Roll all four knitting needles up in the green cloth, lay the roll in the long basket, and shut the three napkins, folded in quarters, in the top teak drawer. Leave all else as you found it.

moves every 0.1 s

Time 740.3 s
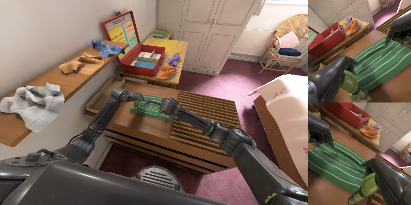C550 R512641352486599504526500597072t515488623i515606624m506543575r490540567l479538563e578599284 L475641363513599495465500406071t515512623i515396624m506456575r490460566l479461560e420617284 E512550

R501503500 L500502498t500493502i500507502m500500499r500499499l500500499
R501506500t500504501i500496501l500500499 L500505497t500495501i500502500r500499500l500499500
R501508501t500504501i500494502r500500499 L500508497501500500500t500490502i500504501r500500499l500500499
R501509501501499500500t500502501i500497501 L500509497t500499500i500495499r500500501l501500500
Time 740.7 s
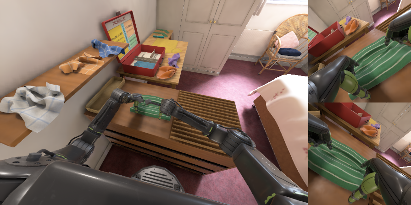C550 R512643352487599504526500597065t515492624i515600625m507544574r490540566l478539560e577600284 L475643363513599496465500406059t515505625i516404627m506456574r490460566l478461559e420618282 E512550

R501509501t500506502i500493502l501500499 L500510497501500500500t500495501i499500500r500501500
R501509501501500500500t500516503i500483502m500500497r500500497l501500497 L500509498t500485502i500511502m501500497r500500498l500500498
R501509501t500502499i500500499m499500500r500500501l501500500 L500509498t500498499i500500499m500500501r500500501l500500501
R501509500i500505498r500500501l500500501 L501508498i500496498r500500501l500500501
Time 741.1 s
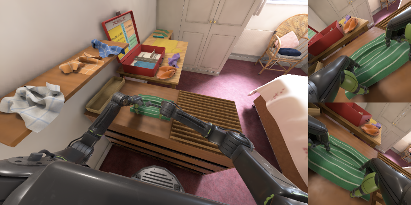C550 R512647353487599505525499597048t515502627i515587628m507544573r490540564l479539558e577601283 L475647362513599496465501406047t515495626i515410628m506456572r490460565l479461558e420619280 E512550

R500508499t500495498i500506498 L501508498t500506498m500500502
R501508499t500504500i500495500 L501508499
R501507499t501520501i501480501m501500497r500500498l500500498 L500507499i500495498
R500506499t500501500i500501500m501500500r500500501l501500500 L500506499
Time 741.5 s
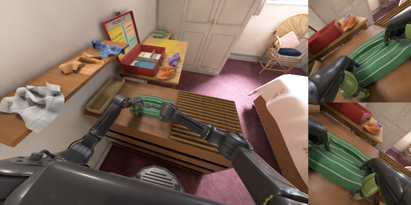C550 R513651353487599505525499597051t515501625i515591626m506544574r490540566l479539560e576603282 L475651362513599496465501406054t515501624i515407627m506456574r490460566l479461560e420619278 E512550

R500505499m500500501r500500501l500500501 L501505499t500488501i500502501m500500499r500500499l500500499
R501504499t499490499l500500501 L501503499t500501500i500492498m500500499r500499500l501500500
Rt500492499 L500503499t500502500i500496498m500500501
Rt499492499 Lm500500501r500500501
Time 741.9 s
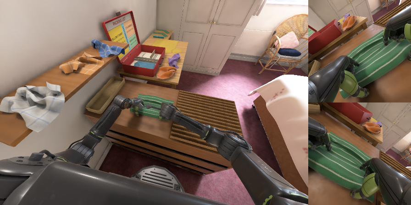C550 R512653354486599505525499597050t516503625i515594626m506544574r490540566l479539560e576603282 L475653363513599496465501406055t515499624i515403626m506456574r490459566l479461559e420619279 E512550

Rt499492499 Li500503499
Lt500488501i500509502m500500499r500500499l500500499
Rt499497499 Lt500499500i500501500m500501500r500500499l499500500
Rt500504500i500497500 Lt500497500i500502500m500501500
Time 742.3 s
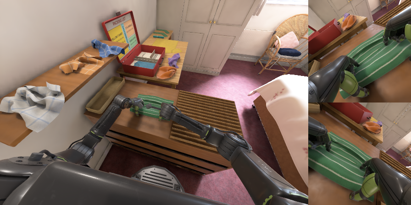C550 R512653354486599505525499597056t515498624i515594626m506544574r490540566l479539560e575603282 L475653362513599496465501406051t515499625i515409627m506457574r490460566l479461559e420619279 E512550

Rt500516501i500486501m500500497r500500498l500501498 Lt500487500i500511500m500500498r500500499l500500499
R501503499t501527500i501476500r500500497l501500497 L500503499501500499500t501476500i501523500m500500497r500500497l501499497
Rt502540496i502466495m500500497r500500497l501500497 L501503500t502462495i502533495m500500497
R502505501501500499500t503537493i503470493m500500497r500500497l501501497 Lt502472496i502520496m500500497r500500497l501499497
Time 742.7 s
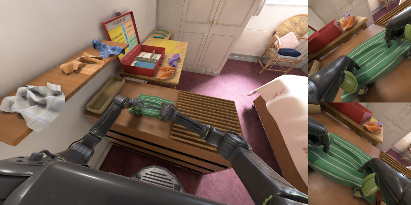C550 R512653354486599504525499597022t516519624i516568625m506544571r490540563l479539557e575603283 L475653363514599496465501406028t516486625i516428626m506457571r490460563l479460557e420619279 E512550

Rt502523494i502484495m500500497r500500497l501500497 L501505501501500500500t501479496i501513497m500500497r500500497
Rm500500497r500500497l500500498 Lt501484495i501511497m500500497l500500498
Rt501511496i501493497m500500497r500500497l500500498 L501503500501500500500t501484495i501513496m500500497r500500497l500500498
R502503500m500500497l500500498 Lt501484495m500500497l500500498
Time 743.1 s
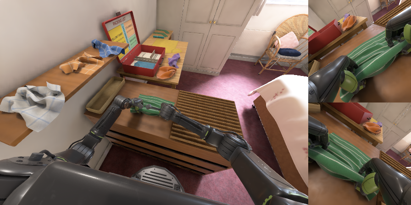C550 R512653354487599506525498597004t517533622i518559622m506544567r490540560l479540554e575603282 L475653363514599497465502406010t517472622i516437624m506457567r490459559l479460554e421620279 E512550

Rm500500497r500501497l500501498 Lm500500497r500499497l500499498
Rm500500497l500501498 Li502511496l500499498
Lm500499498r500499498
Rm500501498r499501499l500501499 Lr499499499l500499499
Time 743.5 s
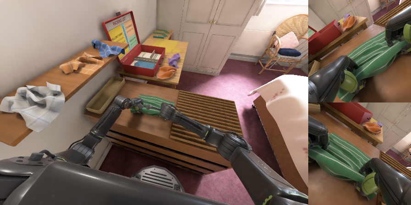C550 R512653354487599506525498597004t517533621i518559622m506544564r491541557l479541552e575603282 L475653363513599497465502406008t517471622i517439623m506456564r490457556l478459551e421620279 E512550

Lm500499499
Rr499502499 Lm500499499
hold
hold
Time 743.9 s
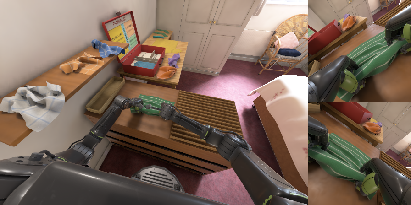C550 R512653354487599506525498597005t517533621i518560622m506545563r490542556l478541551e575603282 L475653363513599497465502406008t518470622i517439623m506455563r489456555l478458551e421620279 E512550

hold
hold
hold
hold
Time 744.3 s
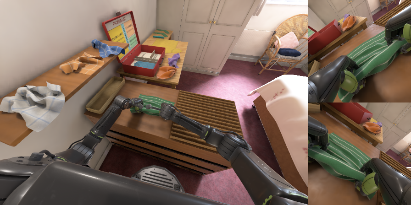C550 R512653354487599506525498597005t517533621i518560622m506546562r490543556l478542551e575603282 L475653363513599497465502406007t518470621i517441623m506455563r489456555l478458551e421620279 E512550

hold
hold
hold
hold
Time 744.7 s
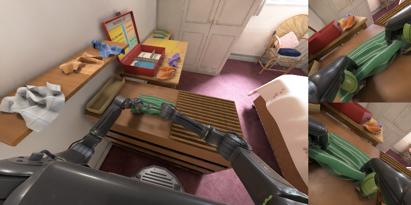C550 R512653354487599506525498597005t517533621i518560622m506546562r490543556l478542551e575603282 L475654363513599497465502406007t518470621i517441623m506455563r489456555l478458551e421620279 E512550

hold
hold
hold
hold
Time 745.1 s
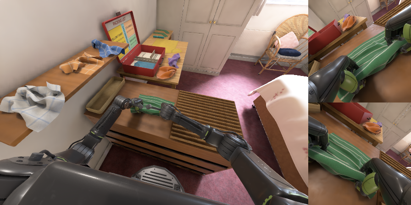C550 R512653354487599506525498597005t517533621i518560622m506546562r490543556l478542551e575603282 L475653363513599497465502406007t518470622i517441623m506455563r489456555l478458551e421620279 E512550

hold
hold
hold
hold
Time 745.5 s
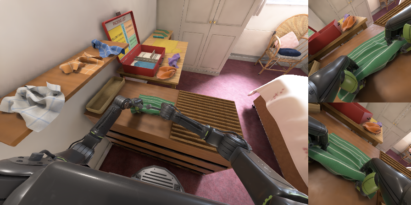C550 R512653354487599506525498597004t517534621i518560622m506546562r490543556l478542551e575603282 L475653363513599497465502406008t518470622i517440623m506455563r489456555l478458551e421620279 E512550

hold
hold
Rt501509497
L500501500t500491497i500505498
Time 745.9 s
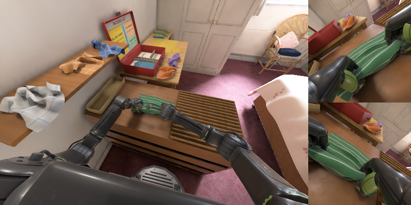C550 R512654354487599506525498597004t517534621i518560622m506546562r490543556l478542551e575603282 L475654363513599497465502406002t518466620i518443622m506455562r489456555l478458551e421620279 E512550

hold
hold
Li501504499
hold
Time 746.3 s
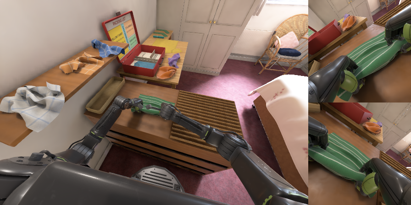C550 R512654354487599506525498597003t517535621i518559622m506546562r490543556l478542551e575603282 L475654363513599497465502406001t518466620i517444621m506455562r489456555l478458551e420620278 E512550

hold
hold
hold
hold
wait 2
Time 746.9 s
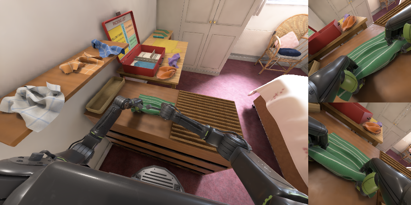C550 R512654354487599506525498597003t517535621i518559622m506546561r490543556l478542551e575603282 L475654363513599497465502406001t518466620i518444622m506455562r489456555l478458551e420620278 E512550

hold
hold
hold
hold
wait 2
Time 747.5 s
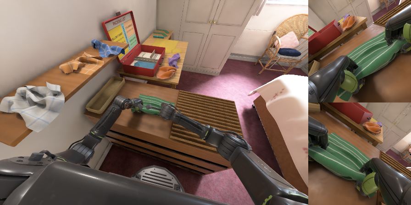C550 R512654354487599505525498597003t517535621i518559622m506546561r490543556l478542551e575603282 L475654363514599497465502406001t518466620i518444622m506455562r489456555l478458551e420620278 E512550

hold
hold
hold
hold
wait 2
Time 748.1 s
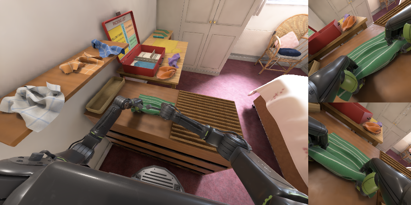C550 R512654354487599506525498597003t517535621i518559622m506546561r490543556l478542551e575603282 L475654363514599497465502406001t518466620i518444622m506455562r489456555l478458551e420620278 E512550

hold
hold
hold
hold
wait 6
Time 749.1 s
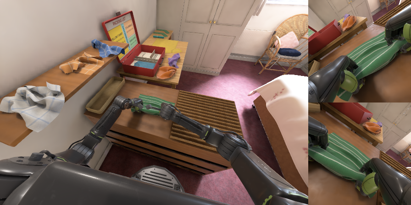C550 R512654354487599506525498597003t517535621i518559622m506546561r490543556l478542551e575603282 L475654363514599497465502406001t518466620i518444622m506455562r489456555l478458551e420620278 E512550

hold
hold
hold
hold
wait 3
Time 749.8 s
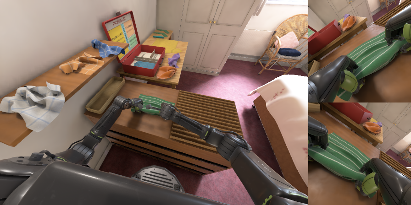C550 R512654354487599506525498597003t517535621i518559622m506546561r490543556l478542551e575603282 L475654363514599497465502406001t518466620i518444622m506455562r489456555l478458551e420620278 E512550

hold
hold
hold
hold
hold
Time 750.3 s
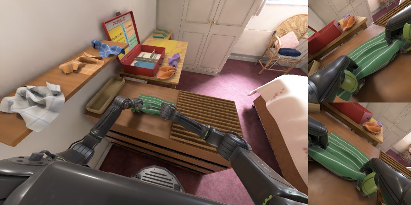C550 R512654354487599506525498597003t517535621i518559622m506546561r490543556l478542551e575603282 L475654363514599497465502406001t518466620i518444622m506455562r489456555l478458551e420620278 E512550

hold
hold
R500499496499501501500 L500498497499500500500
R499496493497501501500 L499495495497500501500
R498493491495500501500 L498492494495499502500
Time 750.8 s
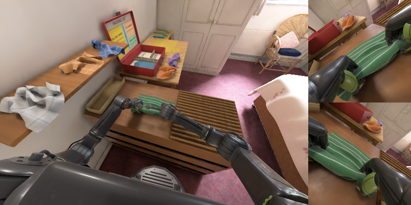C550 R512653353487599504525499597003t517535621i518559622m506546561r490543556l478542551e575603282 L475654362513599496464501407001t518466620i518444622m506455562r489456555l478458551e420619278 E512550

R498491490495500502500 L498490494494499502500
R498491490494500502500e503495504 L499490493494500502500
R498492490493500502500 L499491493494500502500
R498493491493500502500 L498493492493499502500
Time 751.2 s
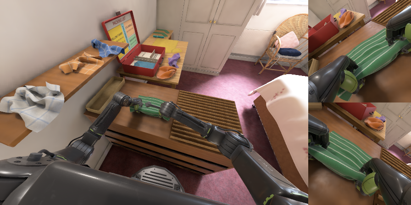C550 R511650348484599494525510596003t517535621i518559622m506546561r490543556l478542551e576602283 L474650358509599487464491407002t518466620i518444622m506455562r489456556l478458551e420618281 E512550

R497494491493500502500 L498494492492499502500
R498495491492500503500 L498495491492499503500
R498495490492500503500 L498496491492499503500
R498495490491500502500 L498496490491500503500
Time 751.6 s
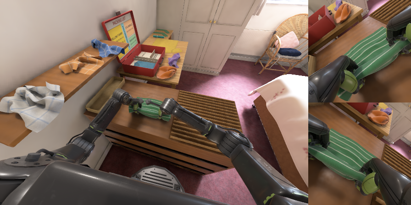C550 R510648344481597483524522594003t517535621i518559622m506546561r490543556l478542551e576601284 L473648354506597475466479409002t518466620i518444622m506455562r489456556l478458551e420616284 E512550

R497496491491500502500 L498496490490500504500
R497497492491500503500 L498497492490499504500
R498498493490500503500 L499498493491499503500
R499499494490500503500 L499499493490499504500
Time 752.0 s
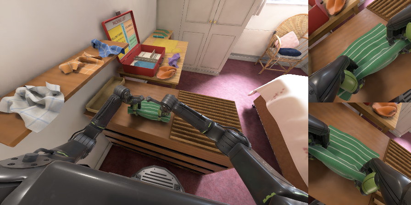C550 R508647340478592469523536590003t517535621i518559622m506546561r490543556l478542551e574600285 L471647350501592462467464413002t518466620i518444622m506455562r489456556l478458551e421615288 E512550

R499499494490500503500 L500499493490500504500
R499499494489500503500 L500500495490500504500
R499500495489501503500 L500500495489499504500
R499501496489501503500 L500500496489499504500
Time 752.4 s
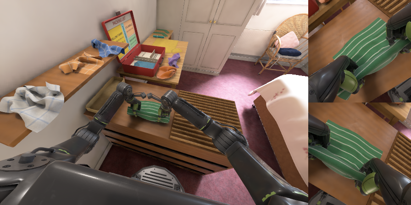C550 R507647338474585454521552583003t517535621i518559622m506546561r490543556l478542551e571599286 L470647348495585448470449420001t517466620i518445622m506455562r489456556l478458551e425613293 E512550

R499501496489500503500 L500500496489500505500
R500500497489500503500 L500501497489500505500
R500500499489500503500 L501501499489500504500
R501502501489500503500 L502501500489499504500e509488517
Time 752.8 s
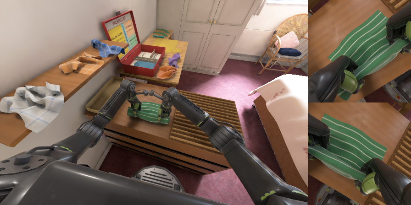C550 R507648336470576442519565574003t517535621i518560622m506546562r490543556l478542551e567598288 L470648346491576436473436428001t517466620i518444622m506455562r489456556l478458551e429610298 E512550

R501503502489500503500 L502502502489499505500
R502503503488500503500 L501503503489500505500e512485519
R503503503489500503500e486486512 L502503503489500504500
R502503503491500502500 L502503504491499504500
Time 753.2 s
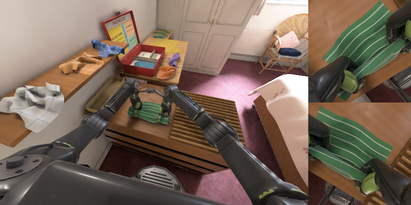C550 R507649337467561428515579559003t518535621i518560622m506546562r490543556l478542551e561594292 L470649347485561422478421443001t518465620i518444622m506455562r489456556l478458551e434604306 E512550

R502502502493500501500 L502502502493499503500
R501500501
hold
hold
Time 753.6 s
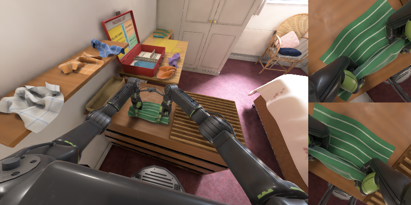C550 R507650338466555424514583554003t518535621i518560622m506546562r490543556l478542551e557591294 L470650347484555418480417448001t518465620i518444622m506455562r489456556l478458551e437602308 E512550

R501499498500501501500
L501499500
R501499499500500500500
hold
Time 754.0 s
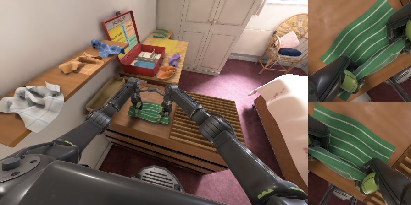C550 R507650338466555424514583554003t518535621i518560622m506546562r490543556l478542551e557591294 L471650348484555418480417448001t518465620i518444622m506455562r489456556l478458551e437602308 E512550

hold
hold
hold
hold
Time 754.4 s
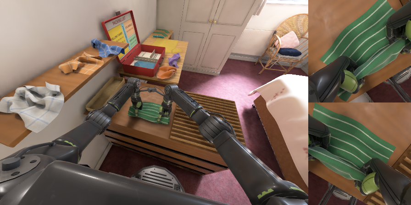C550 R507650338466555424514583554003t518535621i518560622m506546562r490543556l478542551e557591294 L471650348484556418480417448001t518465620i518444622m506455562r489456556l478458551e437602308 E512550

hold
hold
hold
hold
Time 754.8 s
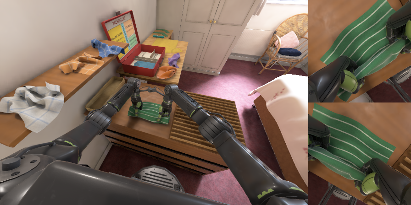C550 R507650338466555424514583554003t518535621i518560622m506546562r490543556l478542551e557591294 L471650348484556418480417448001t518465620i518444622m506455562r489456556l478458551e437602308 E512550

hold
hold
hold
hold
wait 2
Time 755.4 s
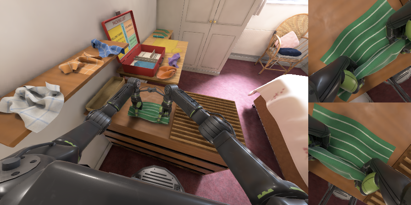C550 R507650338466555424514583554003t518535621i518560622m506546562r490543556l478542551e557591294 L471650348484556418480417448001t518465620i518444622m506455562r489456556l478458551e437602308 E512550

hold
hold
hold
hold
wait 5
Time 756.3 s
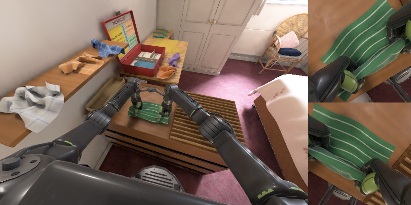C550 R507650338466555424514583554003t518535621i518560622m506546562r490543556l478542551e557591294 L471650348484556418480417448001t518465620i518444622m506455562r489456556l478458551e437602308 E512550

hold
hold
hold
hold
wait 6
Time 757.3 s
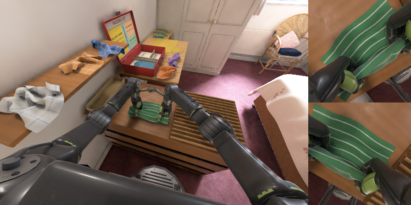C550 R507650338466555424514583554003t518535621i518560622m506546562r490543556l478542551e557591294 L471650348484556418480417448001t518465620i518444622m506455562r489456556l478458551e437602308 E512550

hold
L500497500t502493499
L501496500t497503503i499493503m500501503r501502502l500501501
L501495501501500500500t498522506i498475506m500501506r500501503l501501503
L501495501t498539503i498458503m500500507r501504507l501503506
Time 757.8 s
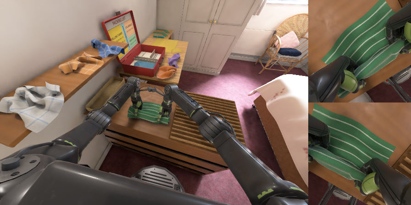C550 R507650338466555424514583554003t518535621i518560622m506546562r490543556l478542551e557591294 L471649348484556419480418447013t516473624i516433626m506456565r490457558l478459552e437601308 E512550

L501494501501500500500t499539499i499461498m500500509r500502507l501502506
L501496501501499500500i499461494m500500506
L500499502501499500500i499460490r500500502
L500501502502500500500i500459487m500500501r500500502l500500502
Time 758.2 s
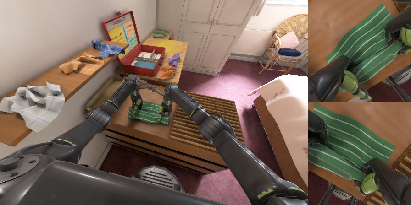C550 R508650338466555424514583554003t518535621i518560622m506545562r490543556l478542551e557591295 L471645350485558420479419445061t515512623i516415628m506456574r490460565l479461558e437601310 E512550

L500502501i499458484
L500502501501500500500i499457482
L500503501502500500500i499457480
L500504502502500500500i500458479
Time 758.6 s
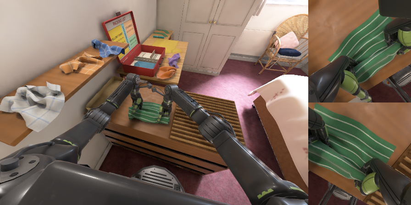C550 R507650338466555424514583554003t518535621i518560622m506545562r490543556l478542551e557591295 L471644351485561422478421443067t515512623i516405627m506456574r490459566l478461560e436600310 E512550

L500504501502499500500i500460479
L500504502502499500500
L499505502502500500500
L499505501502500500500
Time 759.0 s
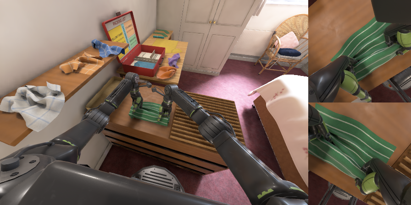C550 R508650338466555424514583554000t518539619i518556621m506545562r490543556l478542551e557591295 L471642353487565425476424439072t515512623i516394623m506456574r490459566l478461560e435601310 E512550

Rt500503499 L499505501502499500500
Ri500497499 L499505501502499500500i499475484
L500505500501500500500i499479486
L500504500501500501500i499484488
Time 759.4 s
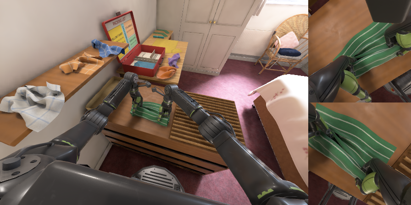C550 R508650338466555424514583554000t518540619i518555621m506545562r490543556l478542551e557591295 L472642354488569428475428435078t515512623i515383618m506456574r490459566l478461560e434601309 E512550

L500503501502500500500i499487491
L499502501502500500500i500492494
L499500500502500500500i500496497
L500498499502499500500i500499499
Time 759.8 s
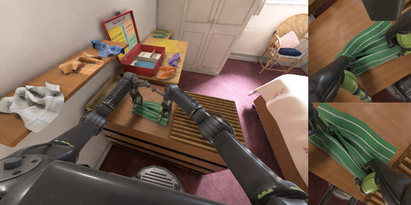C550 R507650338466555424514583554000t518540619i518555621m506545562r490543556l478542551e557591294 L472642354489572431474431432080t515512623i515379616m506456574r490459566l478461560e432602307 E512550

L500496500503499499500i500503501
L500495500504500498500i500509505
L500495499505500498500i500511505
L500495499506500498500i500509504
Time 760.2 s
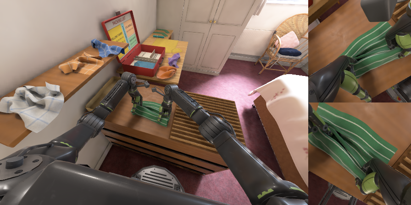C550 R508650338466555424514583554000t518540619i518555621m506545562r490543556l478542551e557591294 L472641355492577437473437427074t515512623i515391622m506456574r490459566l478461560e430603305 E512550

L500495499506500498500
L500494499507500498500
L499493498508500497500
L499493497509500497500
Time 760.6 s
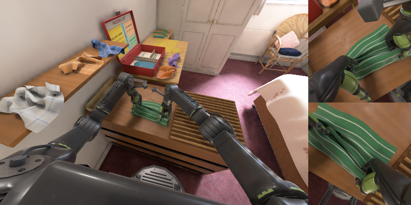C550 R508650338466555424514583554000t518540619i518555621m506545562r490543556l478542551e557591294 L471639355495584446470447421072t515512623i515394624m506456574r490459566l478461560e426605302 E512550

L499493497510500497500
L499493498510500496500
L499494498510500496500
L499495497511500496500
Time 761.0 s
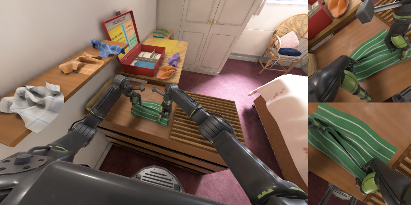C550 R508650338466555424514583554000t518540619i518555621m506545562r490543556l478542551e557591294 L471637355499590457468459414072t515512623i515394624m506456574r490459566l478461560e421608297 E512550

L499495497512500496500
L500496497511500496500
L500498496512500495500
L499499496513500495500
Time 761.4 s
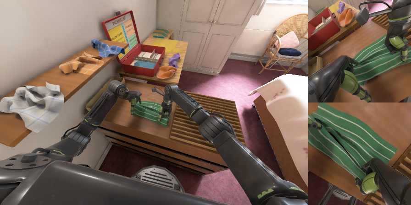C550 R508650338466555424514583554000t518540619i518555621m506545562r490543556l478542551e557591294 L471636354506597477466480408072t515512623i515394624m506456574r490459566l478461560e416611289 E512550

L499499494514500495500
L499499492515500494500
L499499491516500494500
L499499491516500495500
